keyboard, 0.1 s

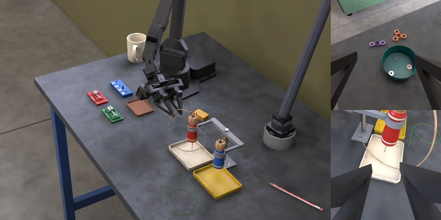R 49 1013 1407, 44 60 -67, -70 -24 -67, 32. L 479 837 816, -78 63 -4, 0 7 100, 66. Camera 1123, 1 58 81, 100 -2 0

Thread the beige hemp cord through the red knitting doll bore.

R> d5 f9 s4 e1 l2 x1
